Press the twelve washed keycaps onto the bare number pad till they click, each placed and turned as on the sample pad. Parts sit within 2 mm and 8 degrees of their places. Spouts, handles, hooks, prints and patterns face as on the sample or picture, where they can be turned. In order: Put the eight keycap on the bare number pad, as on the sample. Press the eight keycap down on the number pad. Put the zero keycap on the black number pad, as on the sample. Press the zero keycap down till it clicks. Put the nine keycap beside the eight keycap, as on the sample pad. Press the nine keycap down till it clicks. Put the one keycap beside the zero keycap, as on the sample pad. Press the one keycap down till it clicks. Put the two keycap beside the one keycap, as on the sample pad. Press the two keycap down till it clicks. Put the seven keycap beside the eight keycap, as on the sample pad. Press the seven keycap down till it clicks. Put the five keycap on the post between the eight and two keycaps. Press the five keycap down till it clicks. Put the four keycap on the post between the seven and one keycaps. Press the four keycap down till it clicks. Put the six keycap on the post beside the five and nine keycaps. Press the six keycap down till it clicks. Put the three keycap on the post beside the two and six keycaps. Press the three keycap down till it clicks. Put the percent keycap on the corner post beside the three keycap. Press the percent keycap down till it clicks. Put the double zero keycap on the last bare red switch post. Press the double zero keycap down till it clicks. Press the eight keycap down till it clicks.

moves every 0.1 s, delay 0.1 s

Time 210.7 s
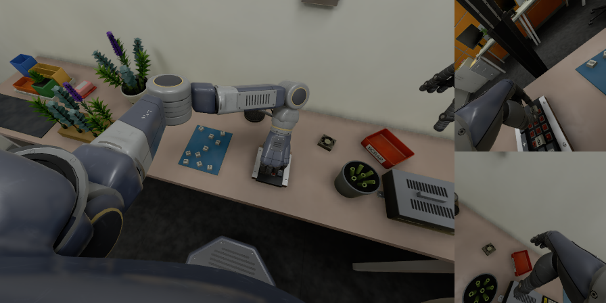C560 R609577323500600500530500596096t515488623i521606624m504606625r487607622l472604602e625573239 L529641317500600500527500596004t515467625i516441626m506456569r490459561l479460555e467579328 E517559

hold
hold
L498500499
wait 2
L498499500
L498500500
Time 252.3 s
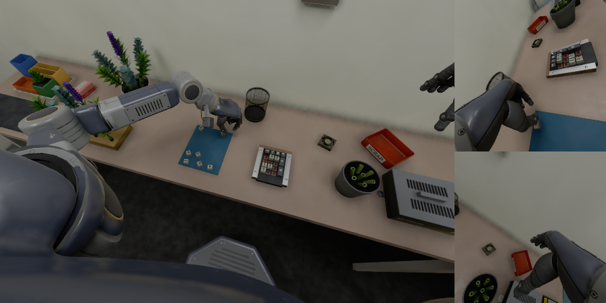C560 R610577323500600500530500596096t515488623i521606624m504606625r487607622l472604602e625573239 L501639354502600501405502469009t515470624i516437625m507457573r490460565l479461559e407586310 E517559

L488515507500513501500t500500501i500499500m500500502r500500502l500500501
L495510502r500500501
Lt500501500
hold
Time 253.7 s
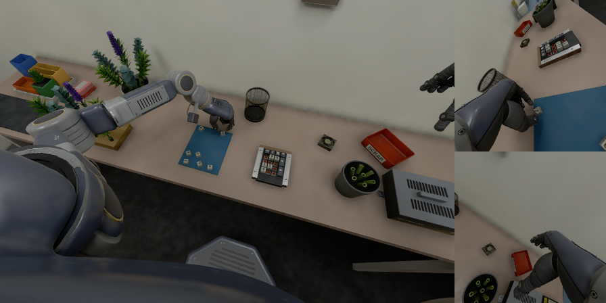C560 R610577323500600500530500596096t515488623i521606624m504606625r487607622l472604602e625573239 L495645358500600500400500490009t515471624i515436625m507457575r490460566l479461560e408588310 E517559

L499506498
L499507499
L500507499
L500505499500501500500
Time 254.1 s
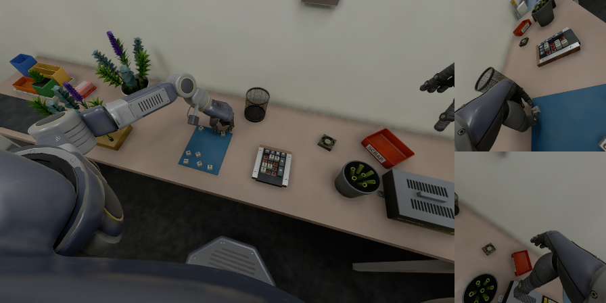C560 R610577323500600500530500596096t515488623i521606624m504606625r487607622l472604602e625573239 L495647358500600500400500490009t515471624i515436625m507457575r490460566l479461560e409589310 E517559

L500502499
hold
hold
Lt500497500i500503500
Lt500496500i501504500
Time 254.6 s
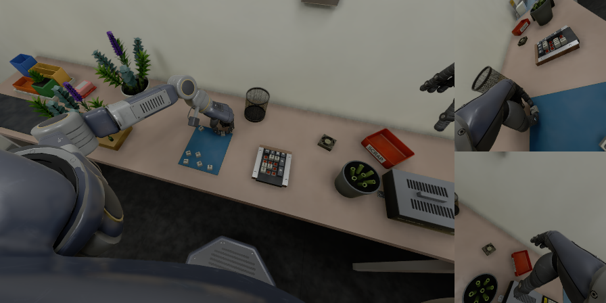C560 R610577323500600500530500596096t515488623i521606624m504606625r487607622l472604602e625573239 L495649358500600500400500491009t515471624i515436625m507457575r490460566l479461560e409590310 E517559

hold
Lt500496500i501504500
Li500504500
Lt500500499i499500500
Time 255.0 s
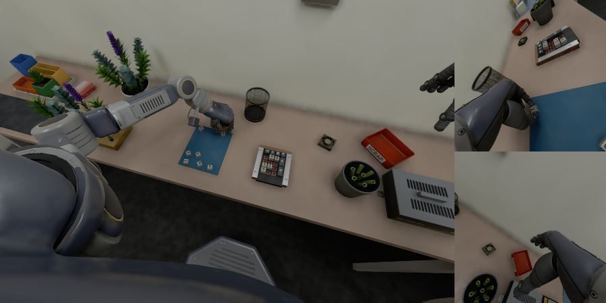C560 R610577323500600500530500596096t515488623i521606624m504606625r487607622l472604602e625573239 L495648358500600500400500491004t515467624i516439625m507457575r490460566l479461560e409590310 E517559

L500498498t500498499i500502499m500500498r500500498l500500499
L504489496500501499500m500500497l500500498
L510478491500503498500t500496500i501504499r500500497l500500497e501490506
L525474480500507497500m500500497e506490510
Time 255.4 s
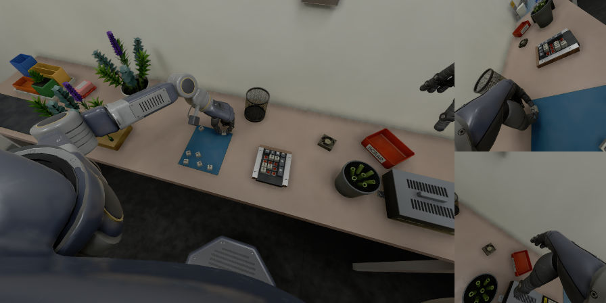C560 R610577323500600500530500596096t515488623i521606624m504606625r487607622l472604602e625573239 L496645357501600500400501492004t515467624i516440625m507456573r490460564l479461558e409590310 E517559

L538477471500511496500m500500497r500499498e514496513
L546485466500513495500t500496499e520502513
L548492464500513494500r500499499e525506513
L548499464499514494500e529510512
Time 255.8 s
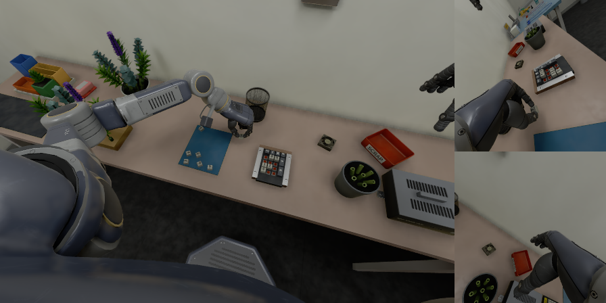C560 R610577323500600500530500595096t515488623i521606624m504606625r487607622l472604602e625573239 L514637345507600500401507509003t515466624i516441625m507456570r490459562l478461556e414587315 E517559

L546504466499513494500e531512510
L534508475499510495500e525511506
L520510484499506497500
L508506492
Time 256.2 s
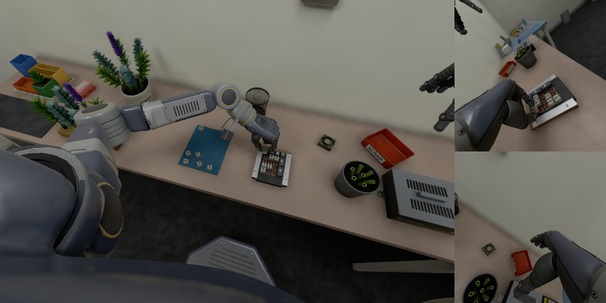C560 R609577323500600500530500596096t515488623i521606624m504606625r487607622l472604602e625573239 L530639333514599496404514525003t515466624i516440625m507456569r490459562l478461556e426591319 E517559

hold
hold
hold
hold
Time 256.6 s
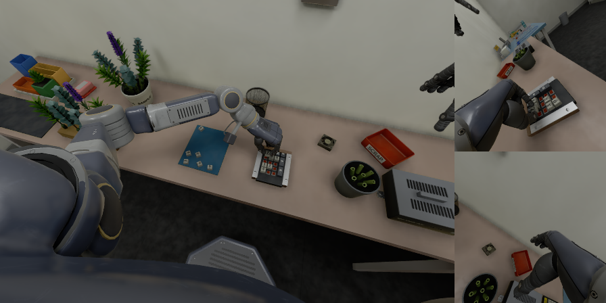C560 R609577323500600500530500596096t515488623i521606624m504606625r487607622l472604602e625573239 L533640331515599496405515526003t515466624i516440625m507456569r490459562l478461556e428593319 E517559

L498500500
L497502500
L498505500
L498508499
L499507499
